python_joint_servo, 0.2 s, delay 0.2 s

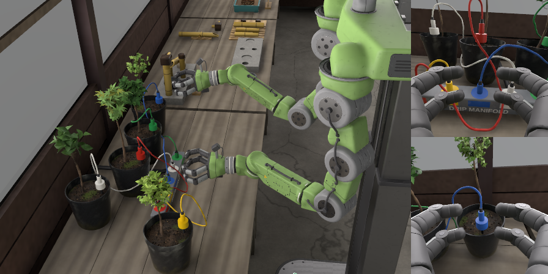R joints 27 -8 32 87 62 -51 60, 665 -349 1044, 98 9 -16, 8 -100 -4, 40, tips 18 -28 131, 18 28 130, -18 28 130, -18 -28 130. L joints -37 -15 11 96 87 46 -19, 561 31 935, 100 3 -7, 3 -100 2, 40, tips 18 28 131, 18 -28 131, -18 -28 131, -18 28 131. Torso joints 723. Base. Camera 237 1350 1969, 15 -81 -56, -99 -15 -4
right.servo_j([0.472, -0.132, 0.566, 1.518, 1.090, -0.894, 1.053])
right.gripper.move(0.040)
right.move_thumb(0.018, -0.028, 0.131)
right.move_index(0.018, 0.028, 0.130)
right.move_middle(-0.018, 0.028, 0.130)
right.move_ring(-0.018, -0.028, 0.130)
left.servo_j([-0.647, -0.261, 0.194, 1.677, 1.515, 0.797, -0.327])
left.gripper.move(0.040)
left.move_thumb(0.018, 0.028, 0.131)
left.move_index(0.018, -0.028, 0.131)
left.move_middle(-0.018, -0.028, 0.131)
left.move_ring(-0.018, 0.028, 0.131)
torso.move(0.723)
base.move(0.000, 0.000, 0.000)

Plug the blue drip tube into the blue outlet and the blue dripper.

right.servo_j([0.488, -0.126, 0.795, 1.510, 0.907, -1.325, 1.508])
left.servo_j([-0.715, -0.551, 0.383, 1.934, 1.952, 0.997, -0.851])
left.move_index(0.018, -0.027, 0.131)
left.move_middle(-0.018, -0.028, 0.130)
